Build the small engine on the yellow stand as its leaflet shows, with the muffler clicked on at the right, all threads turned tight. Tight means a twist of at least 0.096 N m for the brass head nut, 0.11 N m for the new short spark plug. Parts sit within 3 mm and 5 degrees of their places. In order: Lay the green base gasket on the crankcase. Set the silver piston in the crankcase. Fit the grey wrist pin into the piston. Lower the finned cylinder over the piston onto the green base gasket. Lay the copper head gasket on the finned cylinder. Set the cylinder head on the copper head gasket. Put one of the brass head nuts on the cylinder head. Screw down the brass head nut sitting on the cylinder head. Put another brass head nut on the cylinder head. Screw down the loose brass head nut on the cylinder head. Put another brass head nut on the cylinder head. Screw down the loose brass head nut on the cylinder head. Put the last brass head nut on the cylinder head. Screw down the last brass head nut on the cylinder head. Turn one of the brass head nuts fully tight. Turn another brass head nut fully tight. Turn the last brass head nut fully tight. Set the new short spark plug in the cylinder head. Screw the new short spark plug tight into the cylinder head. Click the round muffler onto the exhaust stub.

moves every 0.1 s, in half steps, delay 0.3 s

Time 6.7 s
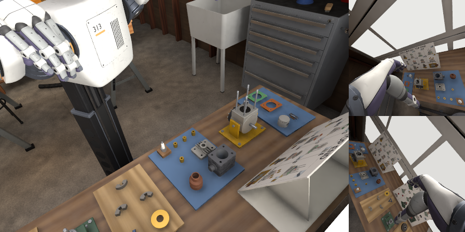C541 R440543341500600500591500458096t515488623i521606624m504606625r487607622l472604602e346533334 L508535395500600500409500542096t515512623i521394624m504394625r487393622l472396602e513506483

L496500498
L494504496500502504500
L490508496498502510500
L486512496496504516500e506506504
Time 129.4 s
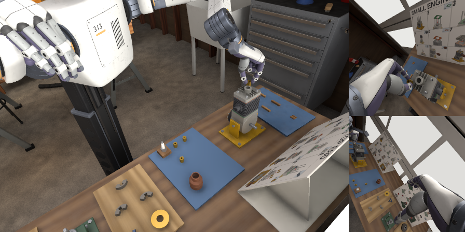C541 R440543342500600500591500458096t515488623i521606624m504606625r487607622l472604602e346533334 L553612413500600501402500521003t517466625i516442626m507455563r490457556l478458551e533554500

L498500498500594500500
L498500500498592500500
L500500500498590500500
L500500500500586500500
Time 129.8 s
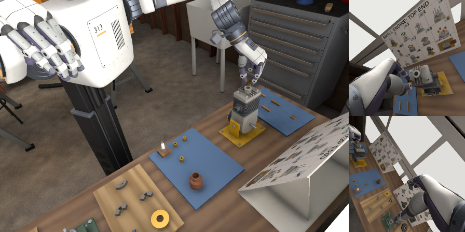C541 R440543342500600500591500458096t515488623i521606624m504606625r487607622l472604602e346533334 L553612413501600501437500577002t516466624i516442626m507455563r490457556l478458551e531555514

L500500498500564500500e502512496
L500500498498532500500
hold
hold
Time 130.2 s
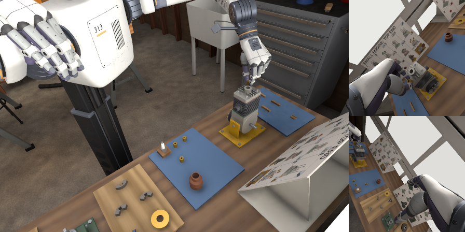C541 R440543341500600500591500458096t515488623i521606624m504606625r487607622l472604602e346533334 L553612413501600500483500598003t517466625i516442626m507455563r490457556l478458551e531558517

L500498500t500489496i502511496
L500496500502496500500t500495498i501505498
L500494502502488502500t500501500i500499500
L500492502500462500500t500502500i499498500
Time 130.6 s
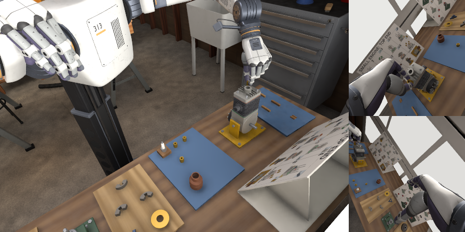C541 R440543342500600500591500458096t515488623i521606624m504606625r487607622l472604602e346533334 L553612413501600499484501599003t517466624i516442626m507455562r490457556l478458551e531559517

L498492502500436500500t500504500i499496500
L498494500500418500500t500504500i499496500
L498494498500410500500t500502500i500497500
L500496496500404500500i500498500m500500502r500501502l500501501
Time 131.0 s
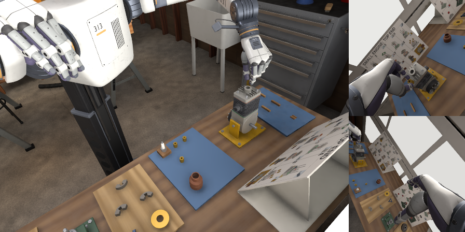C541 R440543342500600500591500458096t515488623i521606624m504606625r487607622l472604602e346533334 L553610414500600500454500589008t516470624i515439626m507455562r490457556l478458551e530556517

L502498498500396500500t499500500m500503504r500503503l501503503
L500500498500390500500m500501505r500501505l501502505
L500502500500384500500t499499500m500501507r500501503e509492398
L500504500502382500500m500500506r500501506l500500502
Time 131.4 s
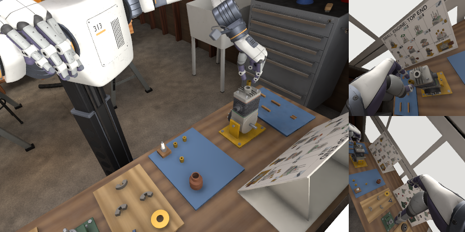C541 R440543341500600500591500458096t515488623i521606624m504606625r487607622l472604602e346533334 L553609413500600500408500539010t516471624i515436626m507457565r490459558l478461553e532553509

L500504500502384500500m500500505r500501505l500500502e497498390
L496510500502386502500r500500504e489480396
L498506500502418500500m500500502l501500502e486468424
L498502500502464500500r500500501
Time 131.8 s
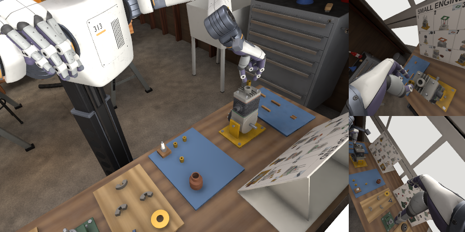C541 R440543341500600500591500458096t515488623i521606624m504606625r487607622l472604602e346533334 L553610413500600499409500459009t515470624i515436626m507457572r490460565l478461557e533553489

Ll500500502
L500500504
Ll500500501
hold
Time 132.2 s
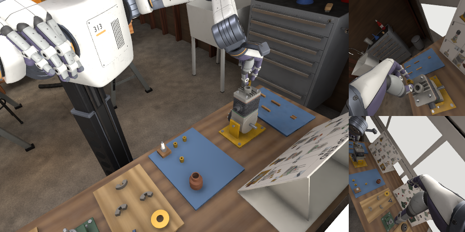C541 R440543341500600500591500458096t515488623i521606624m504606625r487607622l472604602e346533334 L553611413501600500422501437009t515470624i515436626m507457574r490460566l479461559e531549479

L500502498t500495500i501507500
L500504498e498492496
Lt500495500i501507500e496484494
L500502500500502500500t499500500i500503499
